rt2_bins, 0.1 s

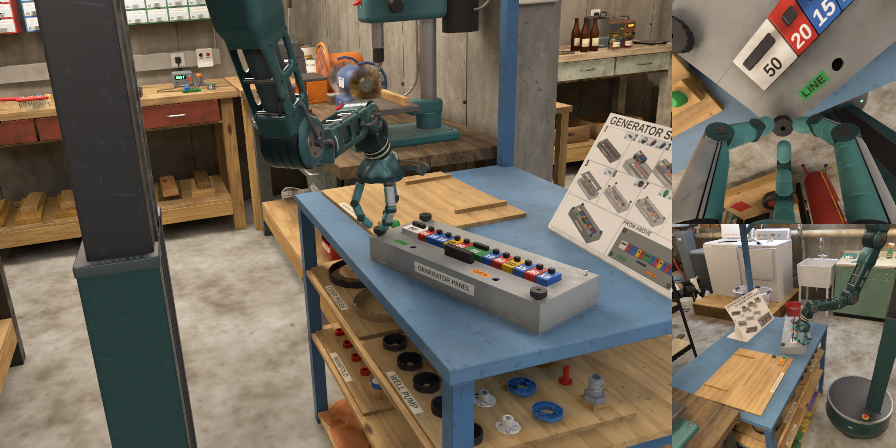R 372 324 93, -7 -6 -100, -78 -62 9, 27, tips 0 -22 152, 18 10 151, -19 11 151. Base. Camera -8 -963 576, 20 92 -34, 97 -24 -6

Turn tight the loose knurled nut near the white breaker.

0 128 128 126 128 128 128 196 128 128 128 128 128 128 128 128 128 128 128 128
